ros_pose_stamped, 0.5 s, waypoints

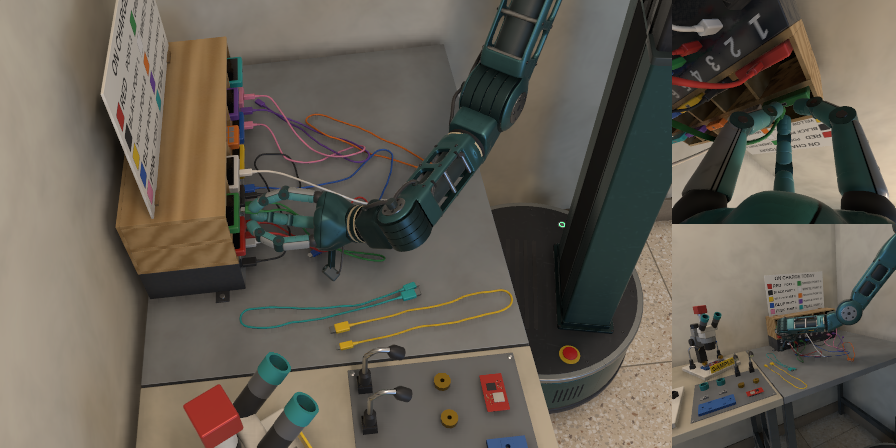R 526 366 150, 100 0 4, -3 52 85, 12, tips 0 -10 156, 19 11 153, -9 5 155. Base. Camera 245 1081 1058, 14 -61 -78, -99 -14 -6
pose: {position: {x: 0.5261, y: 0.3665, z: 0.1497}, orientation: {x: 0.339, y: 0.604, z: 0.351, w: 0.630}}
gripper: {position: 0.0123}
thumb: {thumb_x: 0.0000, thumb_y: -0.0104, thumb_z: 0.1555}
index: {index_x: 0.0192, index_y: 0.0111, index_z: 0.1526}
middle: {middle_x: -0.0094, middle_y: 0.0054, middle_z: 0.1545}
base: {forward: 0.0000, left: 0.0000, turn_left: 0.000}

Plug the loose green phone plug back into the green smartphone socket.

pose: {position: {x: 0.5260, y: 0.3665, z: 0.1498}, orientation: {x: 0.339, y: 0.604, z: 0.351, w: 0.630}}
gripper: {position: 0.0000}
thumb: {thumb_x: 0.0000, thumb_y: -0.0071, thumb_z: 0.1474}
index: {index_x: 0.0191, index_y: 0.0109, index_z: 0.1526}
middle: {middle_x: -0.0014, middle_y: 0.0004, middle_z: 0.1477}
